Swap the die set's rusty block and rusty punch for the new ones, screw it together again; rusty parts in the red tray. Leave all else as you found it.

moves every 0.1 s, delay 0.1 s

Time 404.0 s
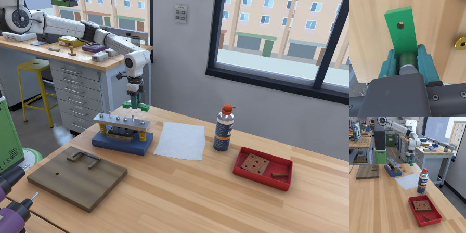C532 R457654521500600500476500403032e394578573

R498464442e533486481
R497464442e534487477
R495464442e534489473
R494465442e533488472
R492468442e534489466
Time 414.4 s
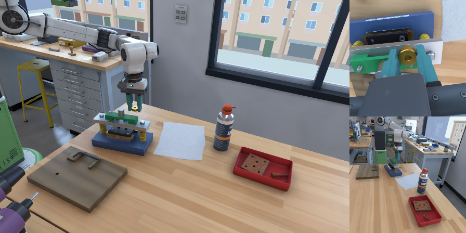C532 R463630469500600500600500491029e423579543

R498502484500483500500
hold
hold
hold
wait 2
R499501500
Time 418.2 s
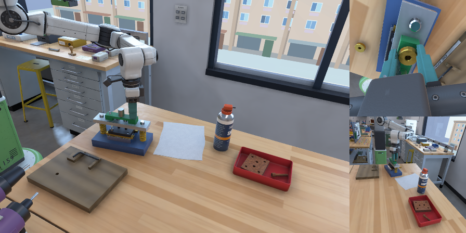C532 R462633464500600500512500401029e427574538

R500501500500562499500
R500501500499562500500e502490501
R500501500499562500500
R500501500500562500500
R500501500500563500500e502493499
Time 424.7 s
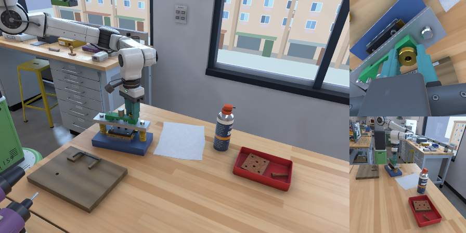C532 R462634463500600500565500424029e426577537

R500498500500562500500e503488501
R500498500500562500500
R500498500499563500500e503487501
R500498500499563500500
R500498500499562500500
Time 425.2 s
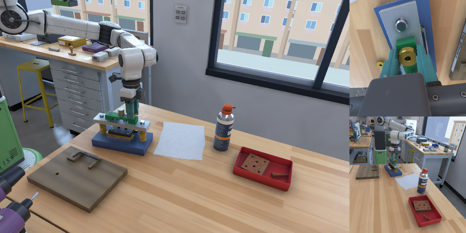C532 R462634464500600500460500408029e428571538

R500498499500562500500e502491500
R500498499500562500500
R500498499499562500500e502490500
R500498500499562500500
R500498500499563500500e502490500
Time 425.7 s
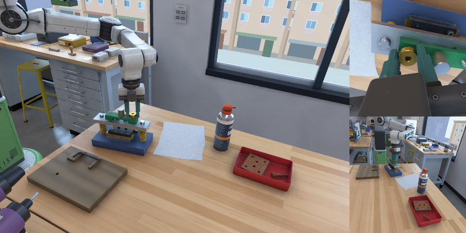C532 R462634464500600500400500496029e429567538

R500498500499563500500
R500498500500562500500
R500498500500562500500e501494500
R500498500499562500500
R500499500499562500500e501493500
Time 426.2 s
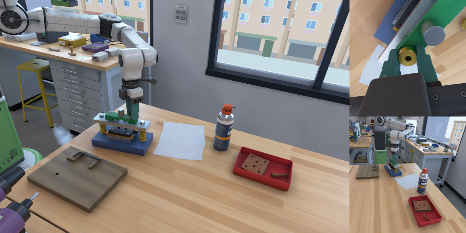C532 R462634464500600500453500588029e429564538

R500499500500562500500
R500499500500562500500
R500499500499558500510
R500498500499538500507
hold
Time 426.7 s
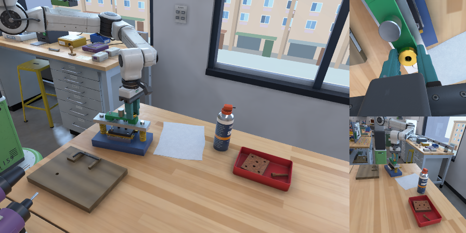C532 R462634464500600500554500584029e430562538

R500498499500503500500
hold
hold
R500500501500495500500
R500500501500475500500
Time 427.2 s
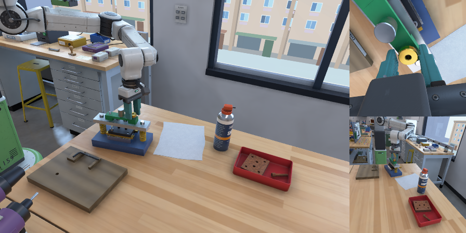C532 R463634463500600500559500581036e430562537

R499500500500453500500
R499500500500441500500e499506500
R499500500500438500500
R500500500500437500500
R500500500500438500500e499506500
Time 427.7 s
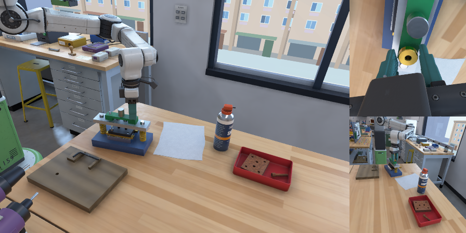C532 R462634463500600500473500596036e429564538

R500500500501438500500
R500500500501438500500
R499500499500438500500e498509500
R500499500500438500500
R500499500500438500500e498506501
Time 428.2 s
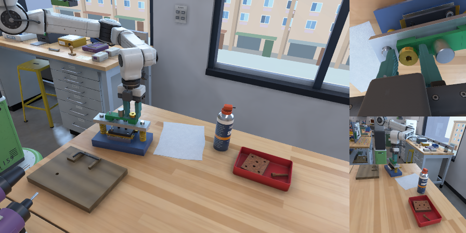C532 R462634463500600500402500518036e428569538

R500500500500438501500
R499500500500438501500
R499500500500438500500e498509499
R500499500501438500500
R500499500501438500500
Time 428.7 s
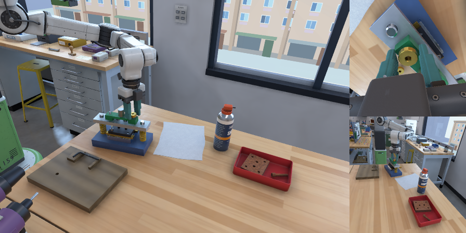C532 R462634463500600500441500420036e427574538

R500500500500437500500e497511499
R499500500500437500500
R500500500500438500500
R500500499500438500500e497512497
R500499500500438500500
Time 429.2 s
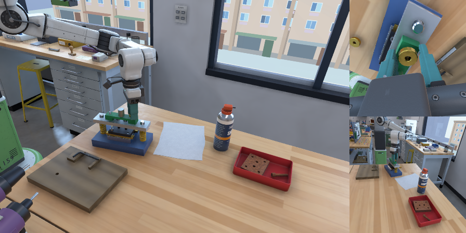C532 R463634463500600500537500407036e425580537

R500499500500438500487
R499500500500438500500e496514496
R499500500501442500500
R500500500500463500500
R500500500500485500500
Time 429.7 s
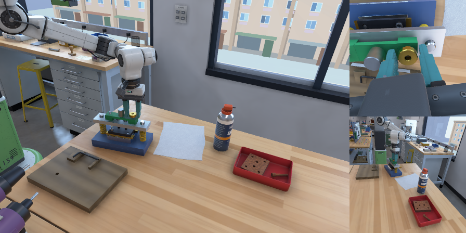C532 R462634463500600500600500498036e423587535

hold
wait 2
R500499501500501500494
hold
R500499500500500500500
hold
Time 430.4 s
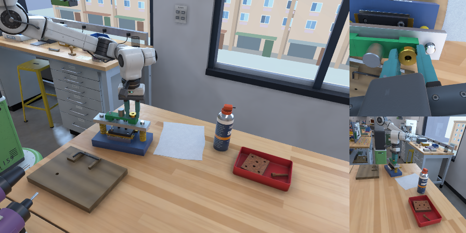C532 R462634463500600500600500503029e423588535

hold
R500499500500525500500e503491503
R500499500500550500500
R500499501500561500500e505483505
R500499500500562500500
R501499500500563500500e505484503
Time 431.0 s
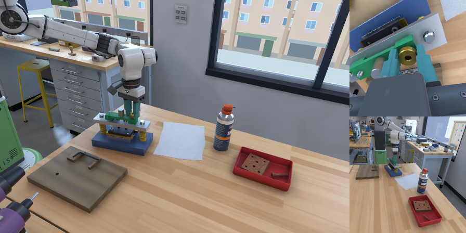C532 R462634463500600500580500440029e424584536

R501499500500563500500
R501499500499563499500e504485503
R501499500499562499500
R501499500500562499500
R501499500500563500500e504487500
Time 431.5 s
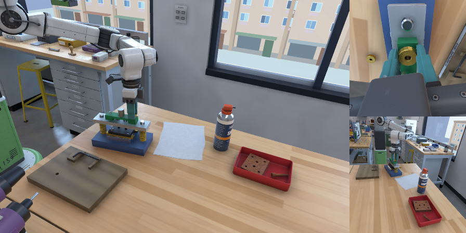C532 R462634464500600500482500402028e426577538

R501499500499563500500
R501499499499563499500e503487501
R501499499499563499500
R501499499500563500500
R500499499499563500500e502490501
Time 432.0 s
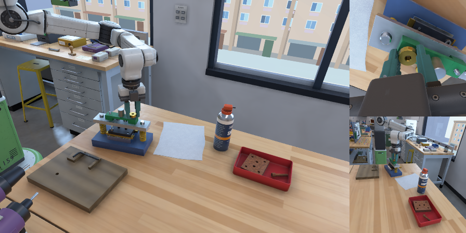C532 R462634464500600500403500474028e428571538

R500499499499563500500
R500499499499562500500
R500499499499562500500e502491500
R500499499499562500500
R500499500499563499500
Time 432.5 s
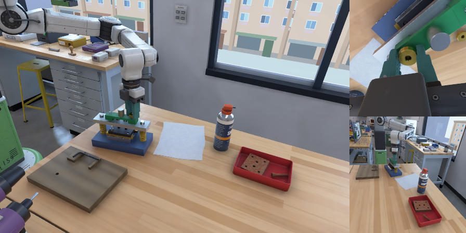C532 R462634464499600500435499576028e429567538

R500499500499563499500e501493500
R500499500499562500500
R500499499499562500500e501493500
R500499500499558500510
R500499500499537500507
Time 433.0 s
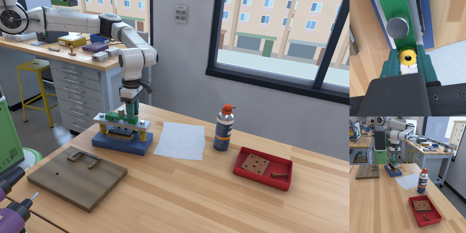C532 R463634463500600500539500592028e429563538

R500499500500515500500
hold
hold
hold
R499500500499496500500
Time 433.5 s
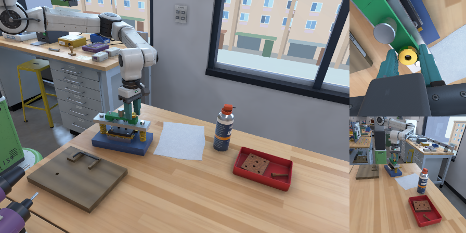C532 R463634463500600501559500580035e430562537

R499500500500476500500e499501502
R500500500500456500500
R500500500500445500500e500503499
R500500500500443500500
R499500500500442500500
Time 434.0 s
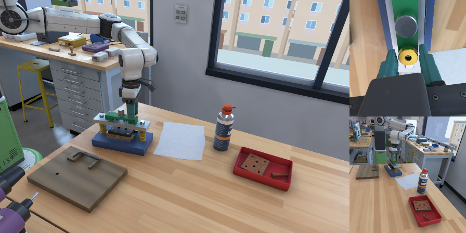C532 R463634463500600500501500600035e429564538

R499500500500442500500e499506500
R500499500500442500500
R500499500501442501500
R500500500500443501500e499507499
R500500499500443500500
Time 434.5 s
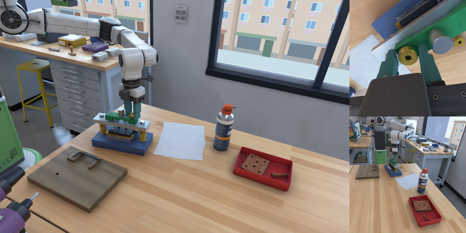C532 R463634463500600500414500551035e428567538

R499500500501442500500e499505500
R499500500501442500500
R500499500500442500500
R500499500500442500500e498508500
R500500500500443500500
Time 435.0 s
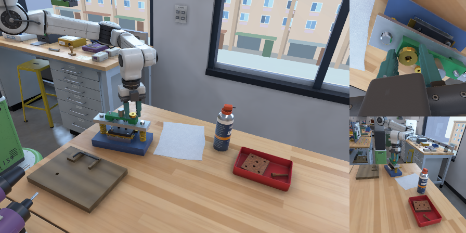C532 R462634463500600500413500451035e428571538

R500499500500443500500
R499500500500442500500e498508499
R500500500500442500500
R500500500500443501500
R500500500500442501500
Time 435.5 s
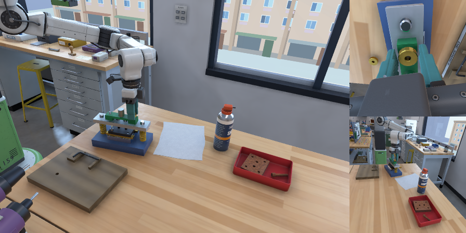C532 R463634463500600500497500400035e426576538

R500499500501442500500e498510497
R499499500501442500500
R499500500500443500500e497511497
R500500500500443500488
R500500500500442500500
